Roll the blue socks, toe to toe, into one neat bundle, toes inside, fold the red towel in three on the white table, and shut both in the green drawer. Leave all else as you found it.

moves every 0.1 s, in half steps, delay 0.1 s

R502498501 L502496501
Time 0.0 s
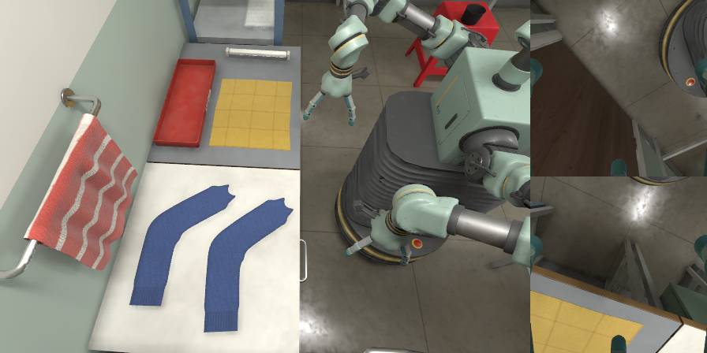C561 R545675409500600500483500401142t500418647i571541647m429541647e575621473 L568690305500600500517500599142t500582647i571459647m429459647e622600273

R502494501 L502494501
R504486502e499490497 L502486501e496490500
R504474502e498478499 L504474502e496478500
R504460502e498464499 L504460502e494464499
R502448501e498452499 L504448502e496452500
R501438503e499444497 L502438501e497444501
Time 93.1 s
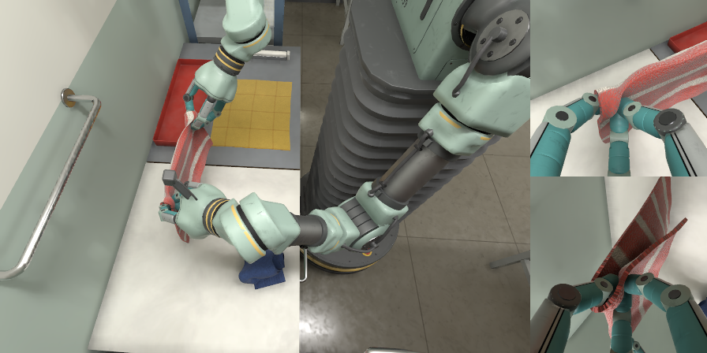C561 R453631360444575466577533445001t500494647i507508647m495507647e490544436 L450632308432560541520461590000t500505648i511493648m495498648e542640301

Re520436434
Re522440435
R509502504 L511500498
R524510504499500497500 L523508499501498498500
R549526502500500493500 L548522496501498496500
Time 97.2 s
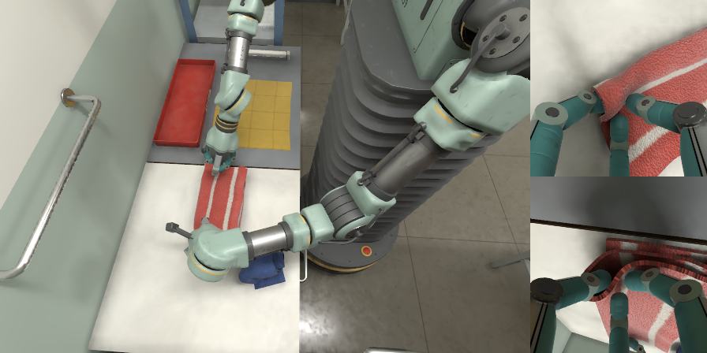C561 R456687362470589464583505444023t500480646i517509646m483509646e493590434 L453687306472588539497459591023t500520646i517490646m484491646e537639306

R507484546t500500501m499501501 L501482460t500500501i501499501m498499501
R510472550t500506499i493496498m507497498 L504470455m501501501
R511456544t500514494i483490491m518491491 L506454458500502500500t500498500i499501500
R515438535t500521489i475486484m526486484e488448543 L513438470496506502500
R516428526t500496502i505503503m495503503e486438532 L518428483490516508500
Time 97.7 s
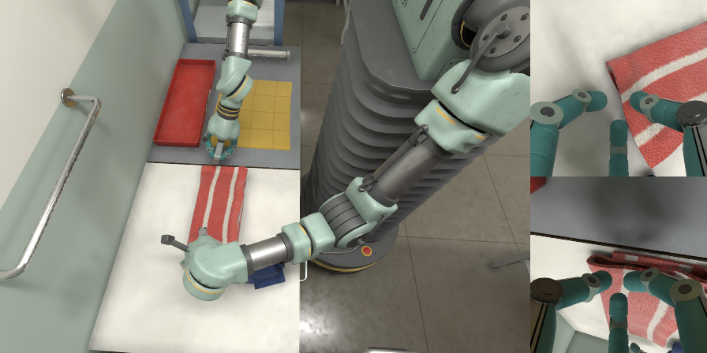C561 R457681370470589464583505444000t500491642i506503640m494503640e492585445 L453681298472588539498459591025t500520647i518489647m482490647e536636301

R515432517e489444524 L528432502479538517500
R510442510m489507506 L534446518465560527500
R507456504i506504502 L538460533454580536500
R502466501 L540472541445594542500e553526504
R499472502 L542478548441600544500
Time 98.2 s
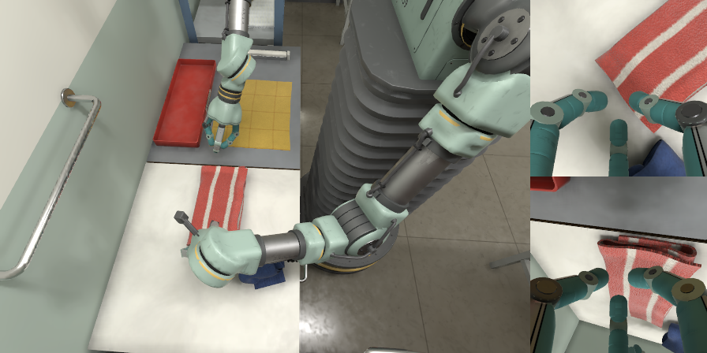C561 R459671372470589464583506444023t500481647i517510647m483510646e490577448 L459672299469590531534480592024t500520647i518490647m482490647e541638298

R500472500 L543480551440604546500
R500472500 L544480549439604548500
R500472500 L542480548439604548500
R499474502 L543482546439604548500e574514483
R499474502 L543482546439604548500e575508476
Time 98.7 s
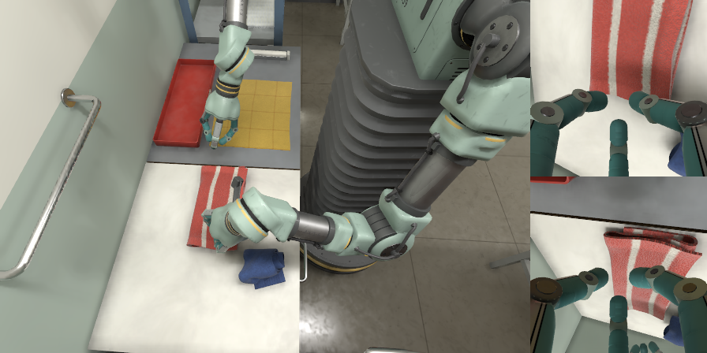C561 R458665372470589464583505444024t500480647i517510646m483510646e489573449 L467668309455588517586537536024t500520647i518490647m482490647e558644296

R497474501 L543482546439606548500e575502468
R498472499 L543482546439606548500e572492457
R498472499 L543482546439606548500e568484449
R500474500 L542482545440604546500e563474443
R500474500 L542482545441602547500e554468438
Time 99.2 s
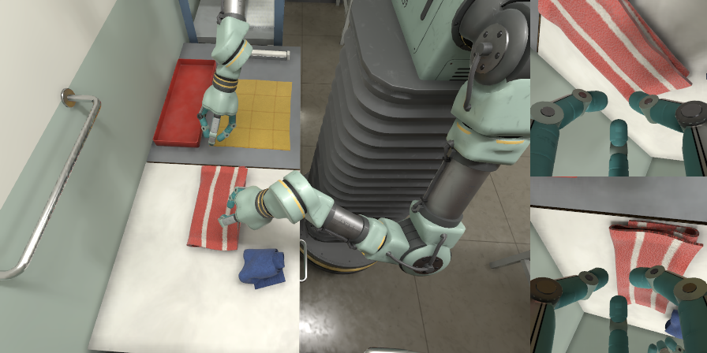C561 R457661371470589464583505444024t500480647i517510646m483510646e489569449 L475664318441578520565561454024t500520647i518490647m482490647e574642288

R500476500 L540482541444596544500e543464437
R500480500 L532486534454578536500
R500484500 L524490526466558525500
L513492516480534515500
hold
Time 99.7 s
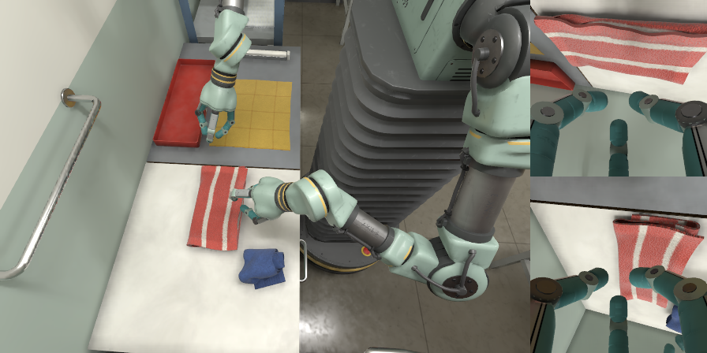C561 R457657371470589464583505444024t500480647i517510646m483510646e489566449 L480662324436571529518551416024t500520647i518490647m482490647e580637279

L505496503498506503500
L503498502
hold
hold
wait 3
R502498501
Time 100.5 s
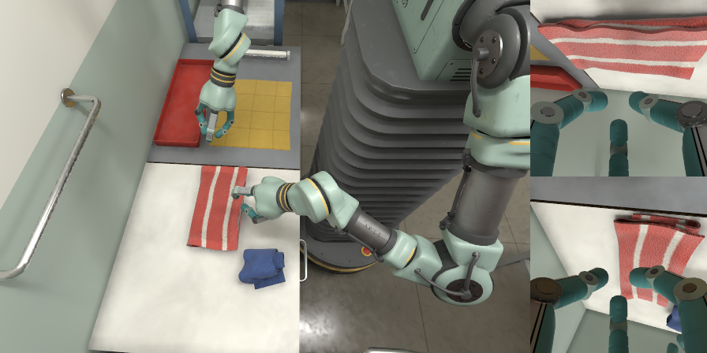C561 R457657371470589464583505444024t500480647i517510646m483510646e489566449 L481662325436570531513550414024t500520647i518490647m482490647e581636277

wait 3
B496500503
B485502511
B470503522
B456504533
B446504541
